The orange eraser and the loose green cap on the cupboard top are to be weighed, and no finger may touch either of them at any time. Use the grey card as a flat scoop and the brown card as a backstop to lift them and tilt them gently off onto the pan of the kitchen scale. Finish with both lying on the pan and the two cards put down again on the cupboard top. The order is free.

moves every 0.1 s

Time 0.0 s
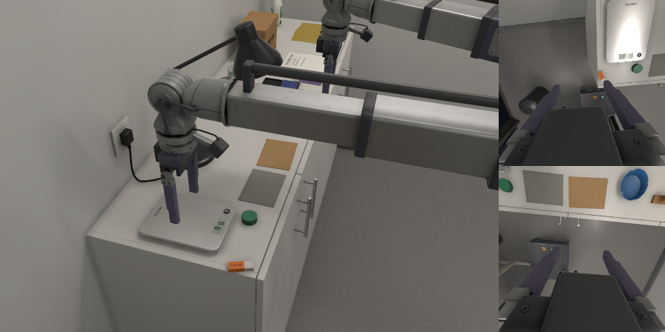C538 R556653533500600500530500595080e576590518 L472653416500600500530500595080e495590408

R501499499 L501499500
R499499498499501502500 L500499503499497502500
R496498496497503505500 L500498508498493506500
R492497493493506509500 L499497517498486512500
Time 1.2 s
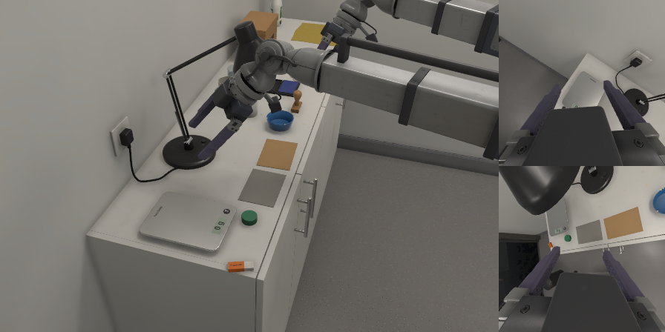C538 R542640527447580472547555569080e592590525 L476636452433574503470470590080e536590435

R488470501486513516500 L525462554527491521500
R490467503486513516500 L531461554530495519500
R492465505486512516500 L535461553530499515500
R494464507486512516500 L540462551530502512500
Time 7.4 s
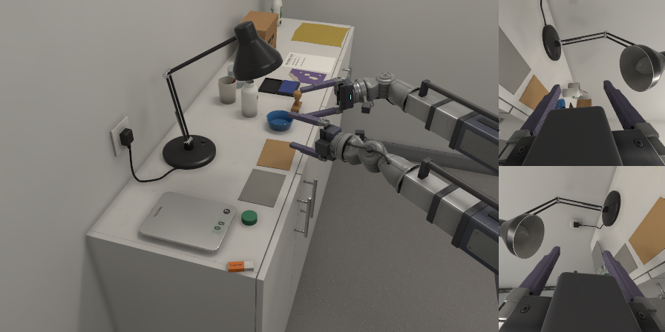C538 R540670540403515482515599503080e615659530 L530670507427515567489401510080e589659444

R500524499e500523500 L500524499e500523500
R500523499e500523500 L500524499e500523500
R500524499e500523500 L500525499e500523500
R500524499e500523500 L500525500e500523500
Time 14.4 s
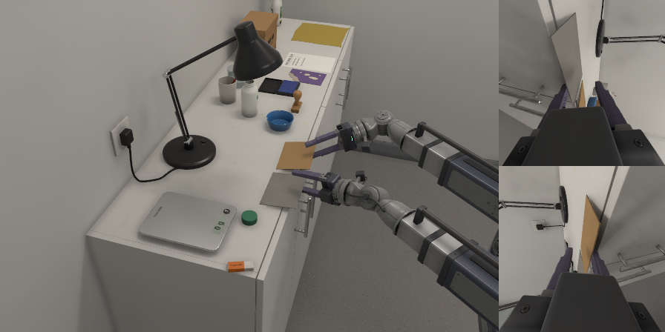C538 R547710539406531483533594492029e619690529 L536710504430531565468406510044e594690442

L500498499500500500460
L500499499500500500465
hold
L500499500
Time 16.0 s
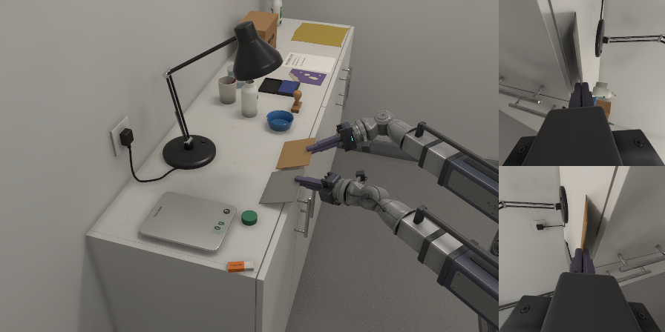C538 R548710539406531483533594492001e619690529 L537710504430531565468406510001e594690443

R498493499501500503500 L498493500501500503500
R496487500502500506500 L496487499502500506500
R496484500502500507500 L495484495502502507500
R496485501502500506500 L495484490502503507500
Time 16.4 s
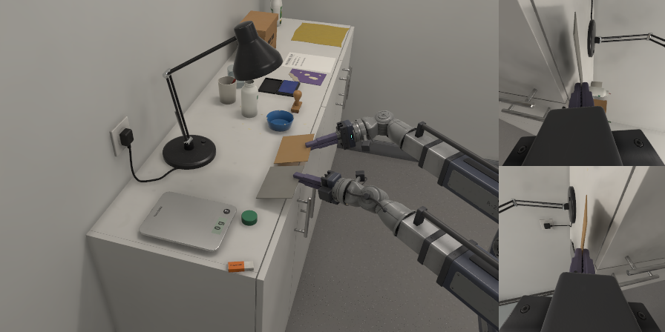C538 R546706539404524483525597494001e619690529 L535705503429524567476403508001e594690441

R497490500501501504500 L495489485502505505500
L495494482501506503500
R500498499500500501500 L496497481500505501500
L497498483500504500500
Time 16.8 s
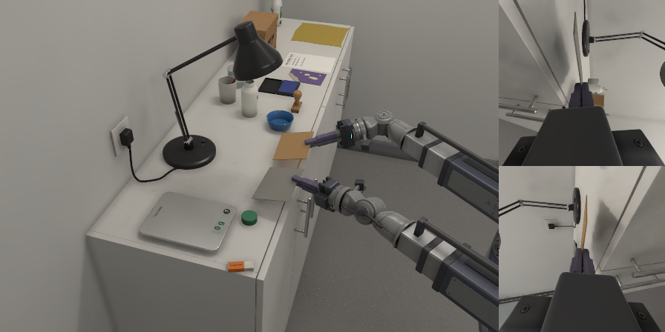C538 R546704540404521484522597494001e619690528 L533703496433520572480402509001e591690433

R500498499 L497499485500504500500
L497499486500504500500
L497499485500504500500
R498498498501499500500 L497499484500504500500
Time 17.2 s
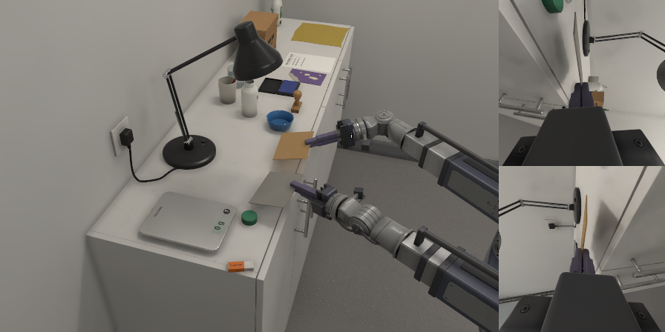C538 R546704539404521484522597494001e619690528 L532703490438520575480403510001e589690426

R493497493503497501500 L497500483500505500500
R486497485505495502500 L496500481499505500500
R476495474508492503500 L496500476499507500500
R468494465511488504500 L495500470500509499500
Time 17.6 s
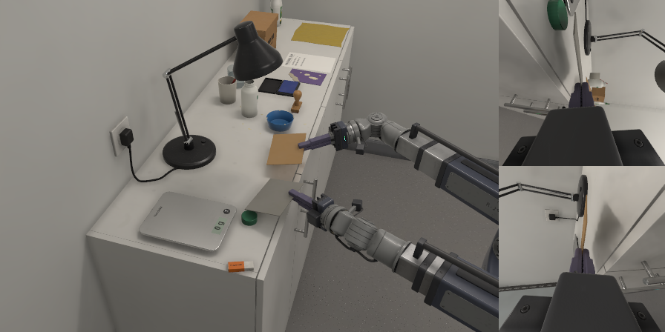C538 R538703532405519477518598505001e614690527 L531704481445521580481403512001e585690416

R465494458513486506500 L494499464500511499500
R465494455513486507500 L493498459500512500500
R467494453512486507500 L493497455501514501500
R468494452512486508500 L493497453501514501500
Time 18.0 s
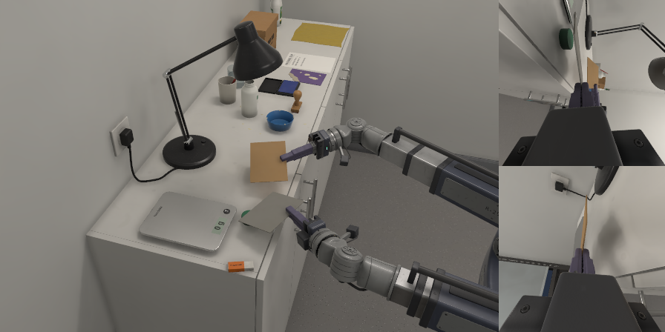C538 R524701513409516461506596526001e600690520 L528703464460521589483403515001e576690399

R470493451512487509500 L493498451501515501500
R472493451511487509500 L493499449500515500500
R474494450511487509500 L493500447500515500500
R475494449511487510500 L493500446500516500500
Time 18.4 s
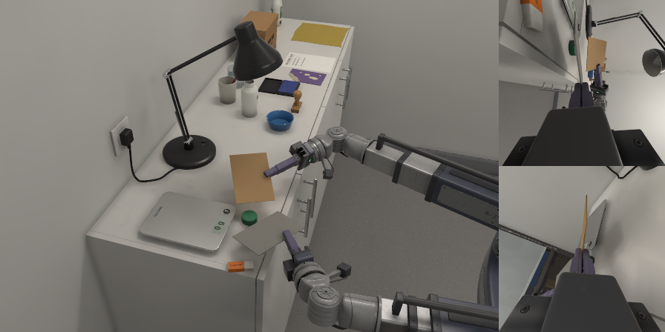C538 R512698492416513447488590541001e586690512 L525703442480520596487402518001e564690380

R477494448510487510500 L492500445500516500500
R479494447510487511500 L491500444500516500500
R482493446509487511500 L492500444500516500500
R484494447509488511500 L492501446499516499500
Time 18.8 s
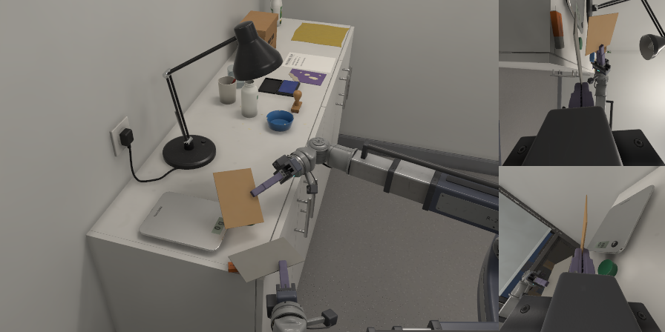C538 R503696470426509433466580549001e573690501 L522703418502520598492402520001e547690360

R487497452508490510500 L493505455497514499500
R490500459508491507500 L494509466496511498500
R494504473506494504500 L497510482494507498500
R498505487505496501500 L498510495494503498500
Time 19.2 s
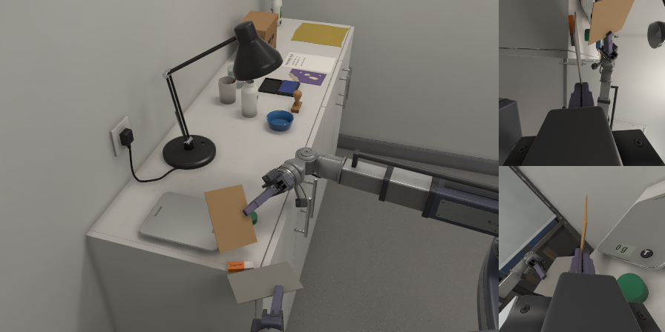C538 R499697455433510427454571553001e565690491 L519706406516525595493404526001e535690349

R500503496
R501501499
hold
hold
R500499501
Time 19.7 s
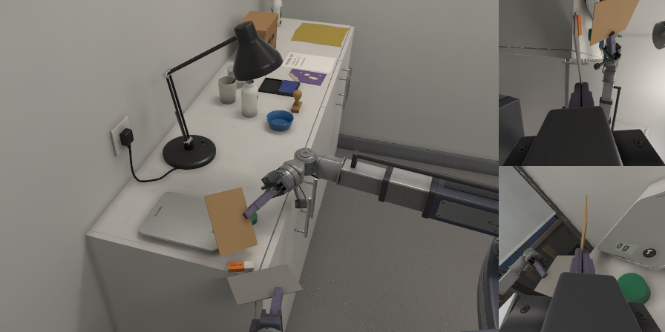C538 R499698454434512426453571553001e564690490 L519707407516527595492404528001e534690349

hold
hold
R501499502 L501499501
hold
hold
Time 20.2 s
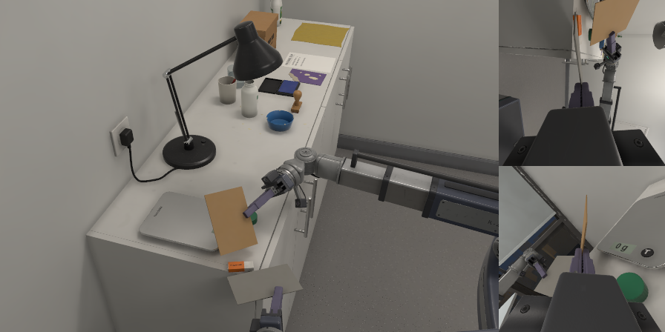C538 R500698455434512426453571553001e564690491 L519707407516527595492404529001e534690350

hold
R499500497501500500500 L499500501499501500500
R496501492502501501500 L499501503
R493501486504501502500 L498503504498502500500
R492502482505501503500 L498504504497502499500
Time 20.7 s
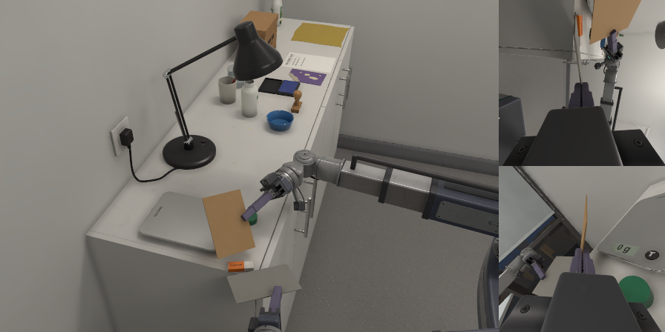C538 R498698452433513427453569555001e563690488 L519708408518528594493405530001e533690351

R493502484504501503500 L498504504497502499500
R496501489504501502500 L499502503
R499502493505501503500 L500500501499501500500
R502503495506501504500
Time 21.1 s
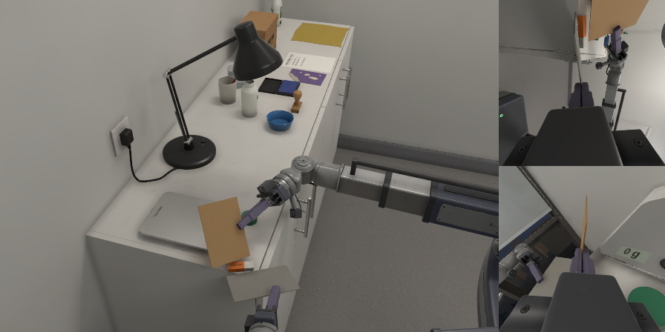C538 R496700447431515429451563560001e562690482 L518710409520531593492406533001e530690352

R504503496507501505500
R504503497507501504500
R502503499505501503500
R501503502
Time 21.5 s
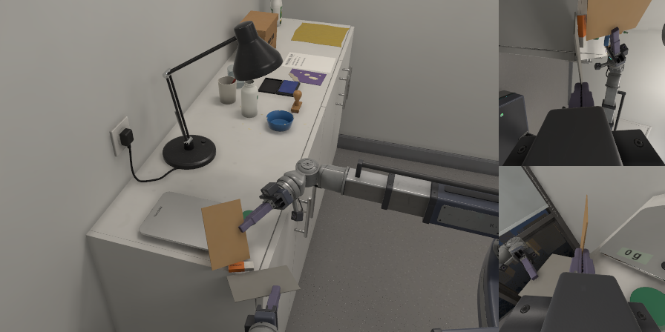C538 R497700445429516431449555566001e565690480 L518710409520531593492406533001e530690352

R500503503
R500504504
hold
hold
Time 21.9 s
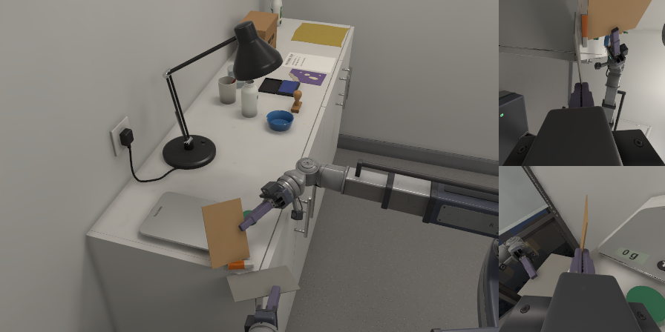C538 R497700447429516431448555566001e565690481 L518710409520531593492406533001e530690352

L499499505
R500503500 L498500510
L497500513
R500502501501500499500 L497500512
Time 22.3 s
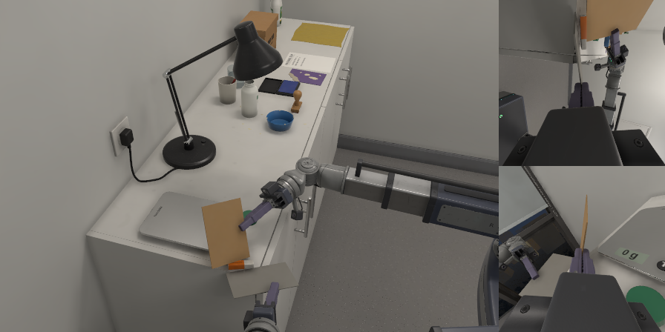C538 R497700447429516431448555566001e565690481 L517710412520531593492406533001e530690355

R499501502499499498500 L498499508
R498500504497499496500
R497498505495499496500
R498496505494499495500
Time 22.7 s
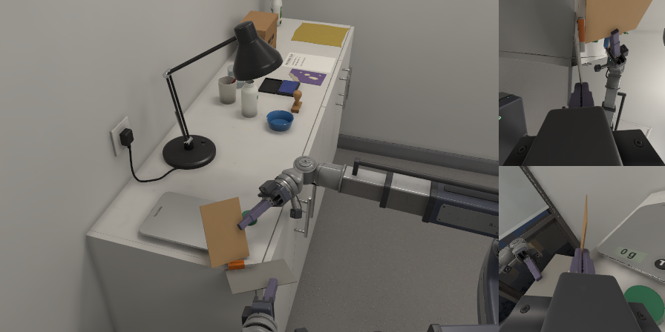C538 R496700448430516430450559563001e563690483 L517710414520531593492406533001e529690357

R503498506493503493500
R509500508492507491500
R513502508492509490500
R512503509492510490500
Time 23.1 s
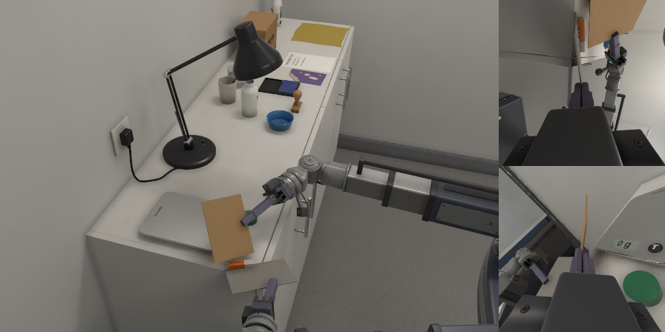C538 R499701451427516434462571559001e568690483 L517710414520531593492406533001e529690357

R511504509492510490500
R511504509492510490500
R511505509492509491500
R511505508493509491500
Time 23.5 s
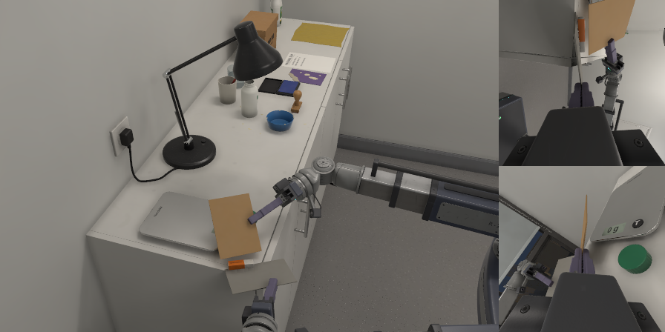C538 R503703455421520442481582554001e576690481 L517710414520531593492406533001e529690357

R508505504499506495500
R504505500504502499500
R501503498505500501500 L499499503
L498500508
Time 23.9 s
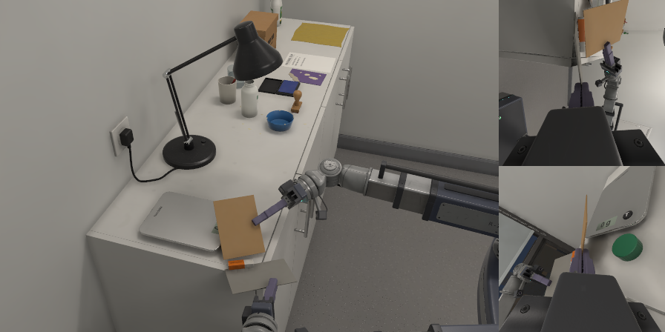C538 R505705455419523447487582556001e579690479 L517710415520531593492406533001e529690357

L497500514
L497500517
L497500515
R500499501 L498499511
